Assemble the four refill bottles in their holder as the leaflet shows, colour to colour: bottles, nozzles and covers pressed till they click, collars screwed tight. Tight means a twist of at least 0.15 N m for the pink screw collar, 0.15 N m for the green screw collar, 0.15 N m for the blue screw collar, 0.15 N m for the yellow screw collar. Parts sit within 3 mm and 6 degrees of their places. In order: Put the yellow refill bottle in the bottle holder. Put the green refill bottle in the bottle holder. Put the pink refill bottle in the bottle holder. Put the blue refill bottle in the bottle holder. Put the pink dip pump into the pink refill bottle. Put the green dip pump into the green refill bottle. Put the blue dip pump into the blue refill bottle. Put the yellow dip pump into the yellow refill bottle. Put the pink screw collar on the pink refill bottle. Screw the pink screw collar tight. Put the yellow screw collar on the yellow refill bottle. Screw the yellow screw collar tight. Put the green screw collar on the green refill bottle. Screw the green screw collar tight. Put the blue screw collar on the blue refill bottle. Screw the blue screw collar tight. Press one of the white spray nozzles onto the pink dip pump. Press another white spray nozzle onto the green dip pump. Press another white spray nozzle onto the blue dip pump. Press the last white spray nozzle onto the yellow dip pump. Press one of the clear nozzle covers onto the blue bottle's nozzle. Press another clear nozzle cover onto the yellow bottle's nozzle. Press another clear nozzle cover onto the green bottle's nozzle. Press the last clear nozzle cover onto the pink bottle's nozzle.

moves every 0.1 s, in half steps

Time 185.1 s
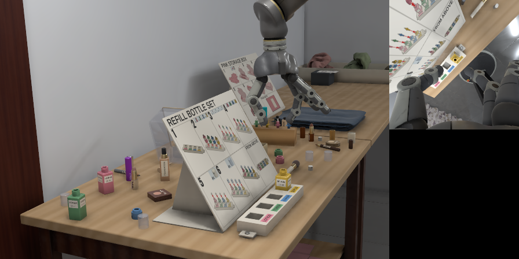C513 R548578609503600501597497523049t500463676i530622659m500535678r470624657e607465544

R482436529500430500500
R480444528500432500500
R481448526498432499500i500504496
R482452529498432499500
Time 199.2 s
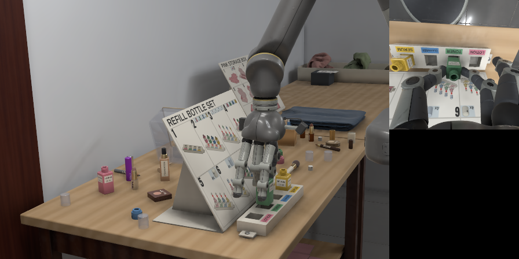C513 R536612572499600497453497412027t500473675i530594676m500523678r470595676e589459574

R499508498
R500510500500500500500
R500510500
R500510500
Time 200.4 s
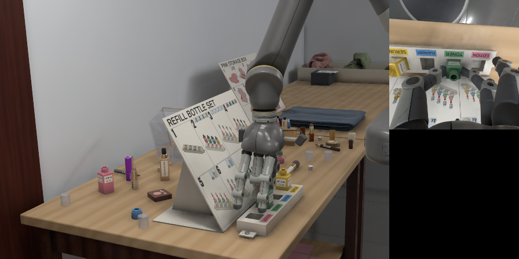C513 R536619572499600497454497411027t500473675i530594676m500523677r470595676e582463574

R500510500
R500512500
R500516500
R500520500
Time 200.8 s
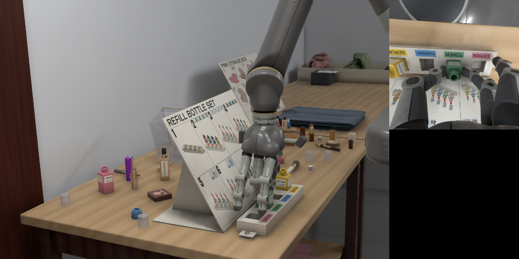C513 R536620572499600497454497411027t500473674i530594676m500523677r470595676e581463574

R500524500
R500528500
R500530500
R498500501
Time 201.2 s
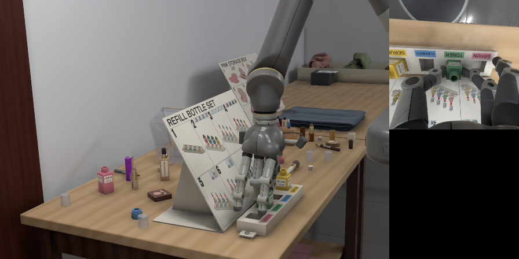C513 R536620572499600497454497411027t500473674i530594676m500523677r470595676e581463574

hold
hold
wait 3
R500502500t500518494m500472489
R500500500t500504499m500493498
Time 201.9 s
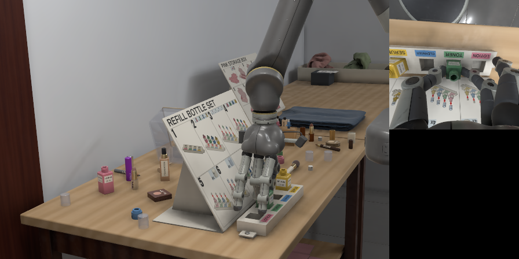C513 R536620572499600497454497411028t500472675i530594676m500523677r470595676e582463574

Rt500499500m500501500
Rt500498500m500502500
Rt500497500m500503500
Rt500495500i500504498m500506500r500504498
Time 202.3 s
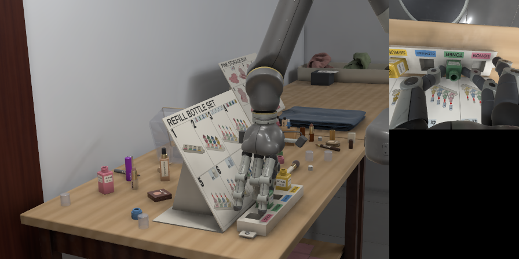C513 R536620572499600497454497411034t500469675i530595676m500526677r470595676e582463574

Rt500491500i500517491m500510500r500515492
Rt500494501i500520489r500517491
Ri500516490r500516490
R500488500i500513491r500515489
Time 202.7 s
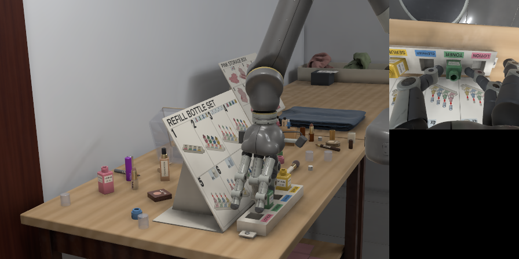C513 R536620572499600497454497411050t500462676i530615665m500535678r470614666e582463574

R500464500i500511492r500512491
R501436502
R501412502i500503497m500500501r500503497
R500398500r500502498
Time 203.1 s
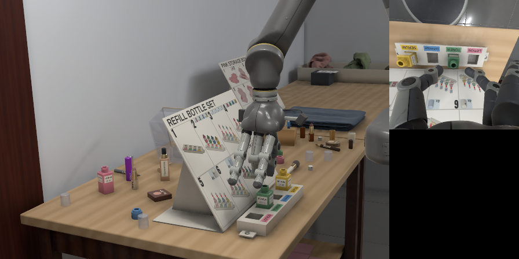C513 R536604572498600497454497411051t500462676i530622659m500536678r470622660e594457574

R498396501i500503498r500503497
R489396504499504498500i500503497r500504496
R477398508499506498500i500503497r500504496
R463404516501506497500
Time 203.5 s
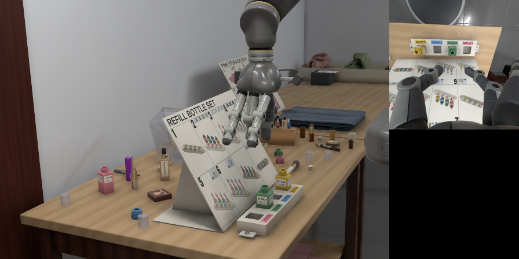C513 R532581573498600497451497413050t500462676i530624657m500536678r470622660e611452572

R449414523501508497500r500503497
R436424529499510498500
R425434534500510500500
R416446539500510500500
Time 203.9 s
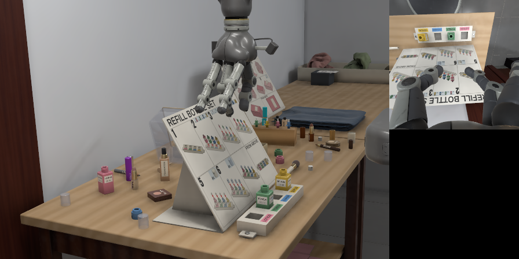C513 R518564580498600497445497416050t500462676i530624657m500536678r470621660e609453573

R411458541500510500500r500503497
R408470544500510500500
R406480545502510499500
R404490546500512500500r500503497
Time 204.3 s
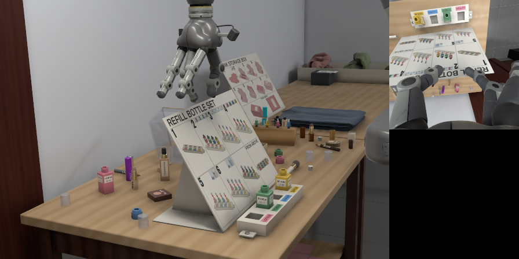C513 R497558590499600498439498421050t500462676i530624657m500536678r470620661e593458577

R404500546501512502500
R406508547501510502500r500503497e416546514
R409516548501510502500r500503497
R408526546501510502500r500503497
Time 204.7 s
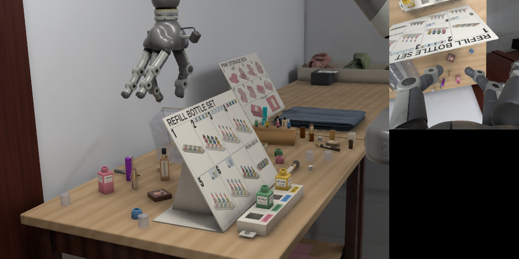C513 R479559599499600497433498426050t500462676i530624657m500536678r470618663e573469581

R413538548501510502500r500503497
R417548547501510504500
R423558545501510504500
R432570542501510502500
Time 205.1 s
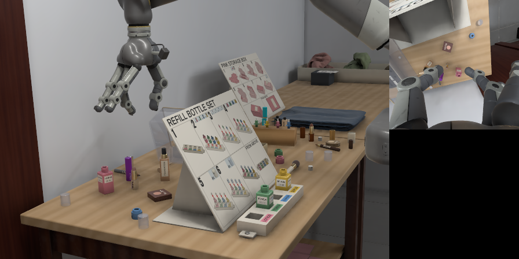C513 R458571610499600498427498432050t500462676i530624657m500536678r470616665e556486587

R443582536501510502500
R453590528501508502500
R465596521501506504500
R479600514501506504500
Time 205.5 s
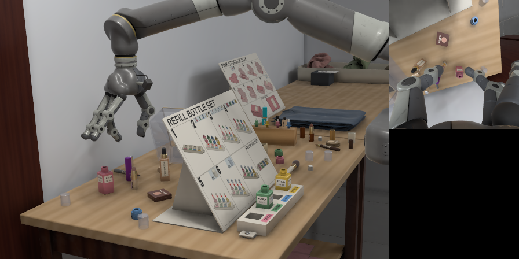C513 R449592616499600498423498437050t500462676i530624657m500536678r470616665e544505591

R490592508501504502500
R496578501
R500562500r500506495
R502542499
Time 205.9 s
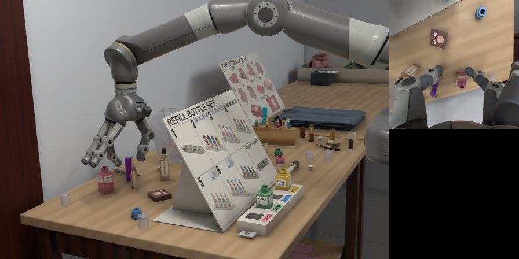C513 R448608616499600498422498438050t500462676i530624657m500536678r470617664e541512593

R502518499
Rr500505496
R500498500r500505496
Rr500505496
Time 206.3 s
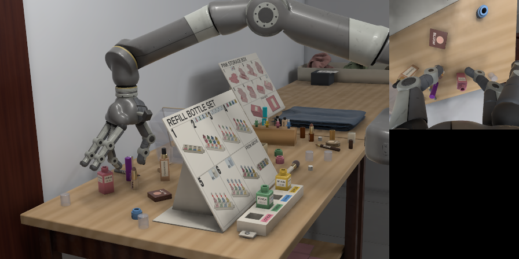C513 R448609616498600499422498438050t500462676i530624657m500536678r470622660e541513593

Rr500504496 B504500500
B515500500
Rr500503497 B530500500
B541500500
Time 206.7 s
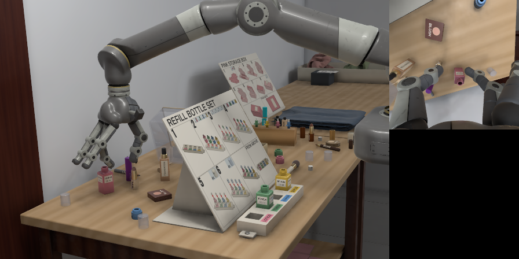C513 R440609621498600499422498438050t500462676i530624657m500536678r470622660e535512596

Rr500505496 B544500500
B537500500
Rr500502498 B522500500
hold
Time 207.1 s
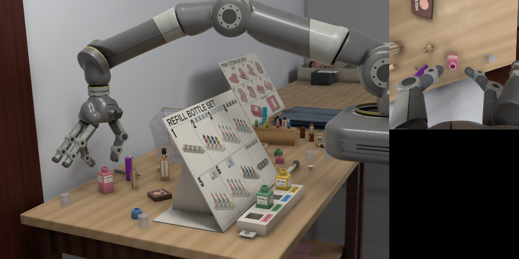C513 R428609627499600498422498438050t500462676i530624657m500536678r470625657e521513603

hold
hold
hold
hold
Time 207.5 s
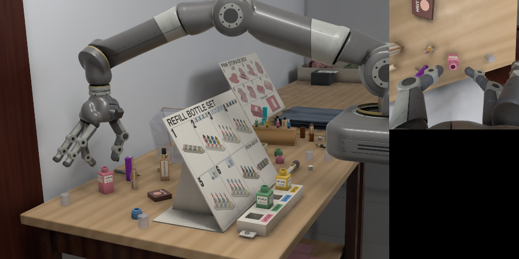C513 R429609627498600498422498438050t500462676i530624657m500536678r470625657e522513603

hold
R501516502
R501536504m500499500
R501546504500498500500t500505499i500498502m500492498r500498502
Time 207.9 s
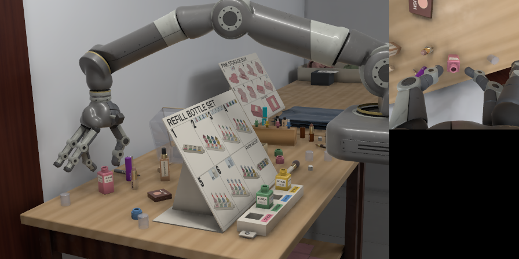C513 R429614627498600498422498437050t500462676i530624657m500535678r470625657e521514603

R501542502t500503500i500501500m500496500r500500499
R500530500t500505500m500495500r500500499
R500520500t500504500m500496500r500501499
R500510500t500504500m500495500
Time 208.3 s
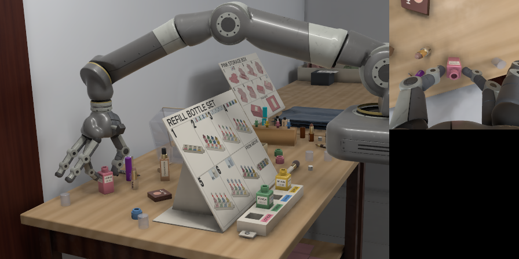C513 R429620627498600498423498437038t500467676i530624657m500529678r470625656e520518604

R500504500t500504500m500495500
Rt500504500m500496500
Rt500504500m500495500
Rt500501500m500497499
Rt500511497i500498501m500482494r500496504
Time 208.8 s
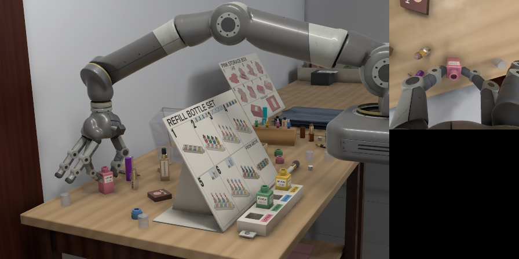C513 R429621627498600499423498437031t500470676i530624658m500525678r470625657e520518604

R500496500t500521492i500495505m500467485r500493506
R500476500t500528488i500492507m500460479r500493506
R500448500i500492506m500461480r500492506
R504420499500496500500t500528489i500492506m500460480r500492506
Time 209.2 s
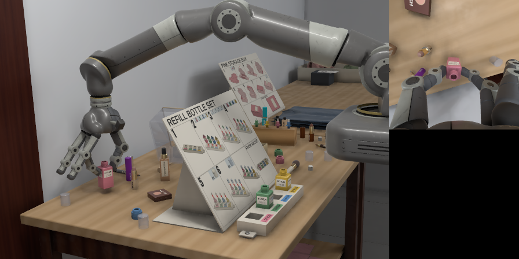C513 R429615627498600499422498437027t500472675i530616665m500523677r470617663e521515604

R506402494500494500500t500527489i500493505r500492506
R509394488500492500500i500493505r500492505
R513396483500488500500r500492505
R520400474499486498500i500497502r500493504
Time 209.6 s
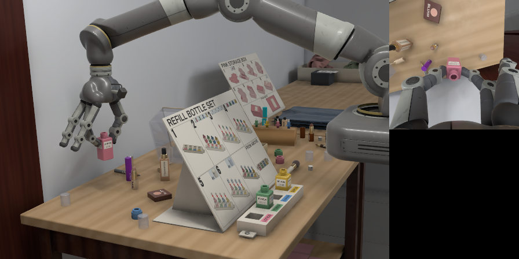C513 R431593625497600499427497432027t500473675i530608671m500523677r470607670e526503602

R528404465499484498500i500500499r500493504
R534410460499482498500
R541414455499480498500i500499500r500495502
R547422449499476498500i500493504
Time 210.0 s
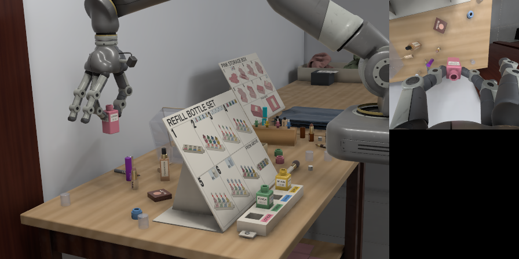C513 R438572616498600498437497422027t500473675i530606671m500523677r470600674e535487597

R552428445499474498500i500492504r500496501
R559436440499472498500r500496502
R566442440499470498500i500496502
R571450438499468498500i500496502
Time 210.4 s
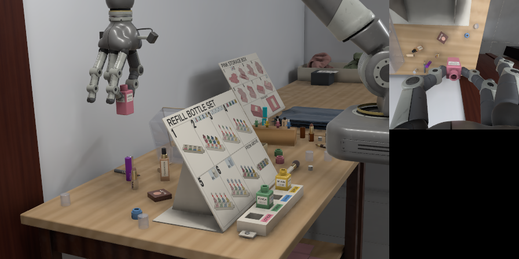C513 R451557603498600497456497410027t500473675i530598675m500523677r470595676e549472592

R576460439499466498500
R580468439499464498500
R583474440499464498500
R587482441501462497500
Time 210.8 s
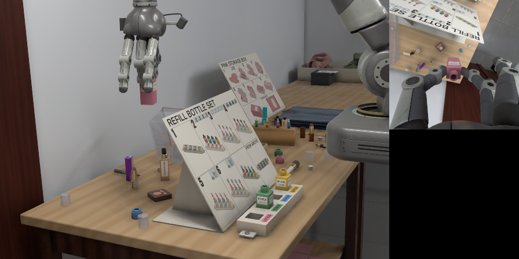C513 R468550590499600497481497402027t500473675i530595676m500523677r470594677e566461588

R590492442501458497500
R590500444499456498500
R591506446499456498500
R590514448499456498500
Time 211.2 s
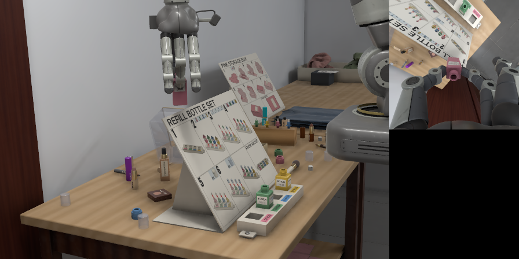C513 R489549577500600498514498401027t500473675i530595676m500523677r470594677e584454584

R590522450499454498500
R589532453499452498500
R586540454499452498500
R579552459499452498500
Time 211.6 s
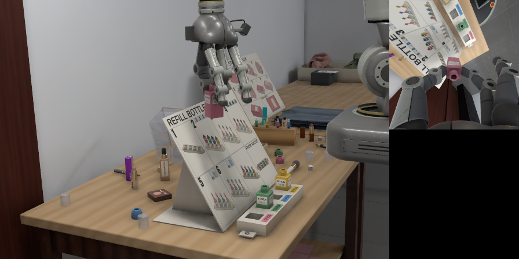C513 R508556566501600498549498413027t500473675i530595676m500523677r470594677e599451580

R574562463499452498500
R567572467499454498500
R557580471500458500500
R543588478500460500500
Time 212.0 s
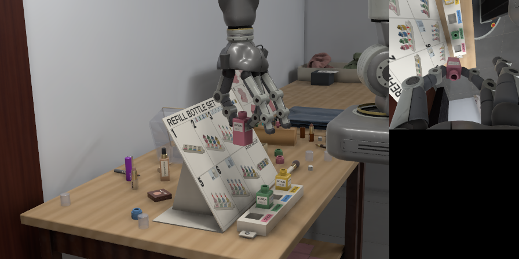C513 R524572559502600499577498436027t500473675i530595676m500523677r470594677e604451578

R531596485499464498500
R516602492497476499500
R508602497498484501500
R502594499
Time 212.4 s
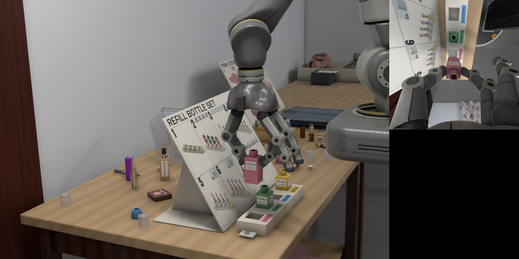C513 R528595557503600499588497453027t500473675i530595676m500523677r470594677e589453579

R500584500
R500566500
R500548500e456516490
R501524502
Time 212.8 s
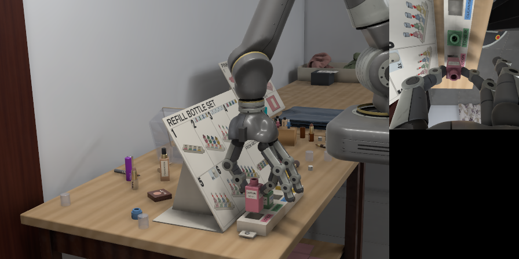C513 R528610557503600499589497454027t500473675i530595676m500523677r470594677e574457578

hold
hold
hold
R500500500
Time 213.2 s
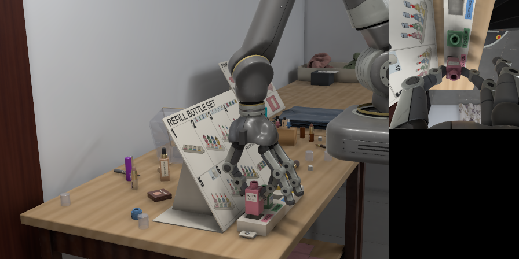C513 R528611557502600499589497454027t500473675i530595676m500523677r470594677e573457578

R500502500
R500506500
R499508498
R500510500
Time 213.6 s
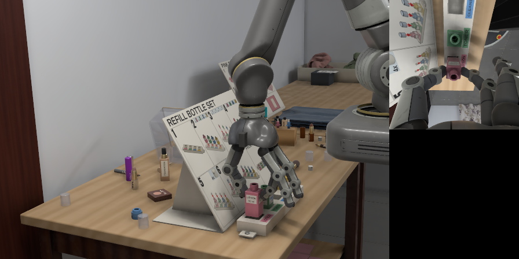C513 R528613556502600499589497454027t500473675i530595676m500523677r470594677e572458578

R500510500
R500510500
R500510500
R500512500
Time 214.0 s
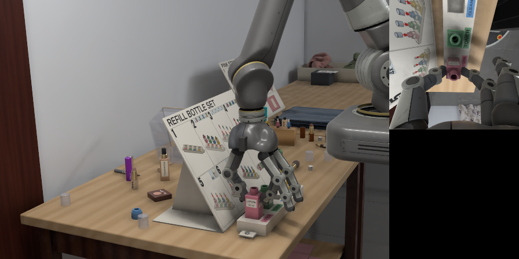C513 R528615556502600499589497454027t500473675i530595676m500523677r470594677e570459578

R501512502
R500510500
R500510500
R500510500
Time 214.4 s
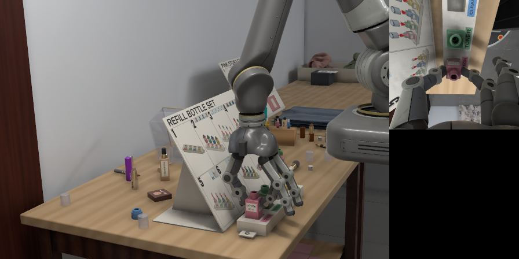C513 R528617557502600499589497454027t500473675i530595676m500523677r470594677e567460577

R500510500
R500510500
R500512500
R500512500
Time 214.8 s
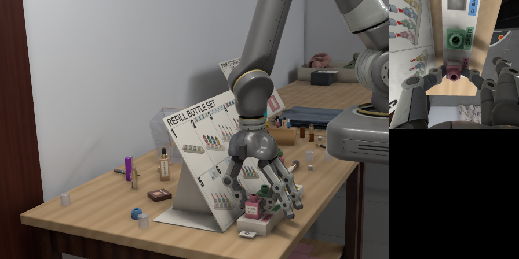C513 R528619556502600499589497454027t500473675i530595676m500523677r470594677e565461577

R503516501
R503520501
R500524500
R502528499
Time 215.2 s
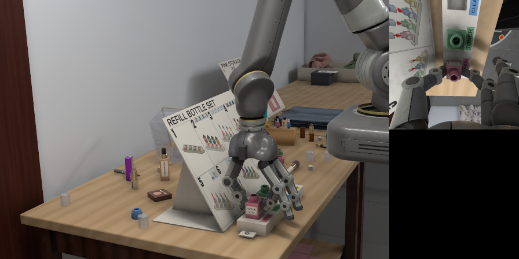C513 R528620557502600498589498454027t500474674i530595676m500524676r470594677e564462577

R502530499
R499500498
hold
hold
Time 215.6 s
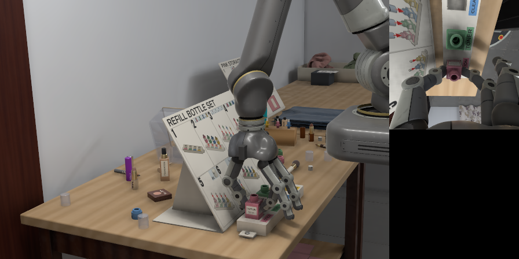C513 R528620557502600499589497454027t500473674i530595676m500523677r470594677e565462577

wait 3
R502502499t500516495m500474490
R502500499t500503499m500495499
Rt500499500m500501500
R500500500t500498500m500502500
Rt500497500m500503500
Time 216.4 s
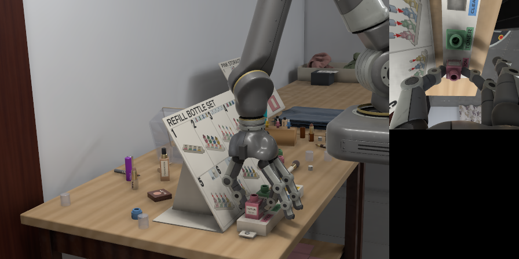C513 R528620557502600499589497454032t500471675i530595676m500525677r470594677e565461577

Rt500494500i500505497m500507500r500506497
Rt500491500i500517491m500509500r500517491
Rt500494501i500522487m500507501r500523486
Ri500517489r500520486
